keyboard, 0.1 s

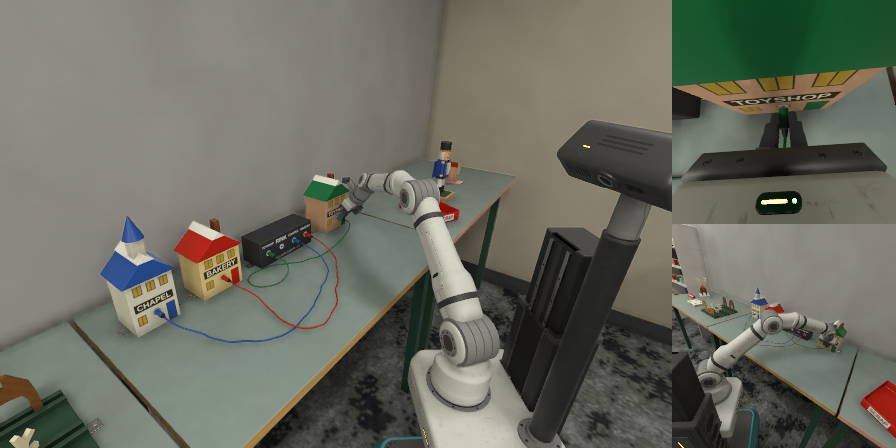R 32 615 1380, -46 82 35, 61 0 80, 13. Base. Camera 673, 1 42 91, 100 -2 0

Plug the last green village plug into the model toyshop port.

> a1 x13
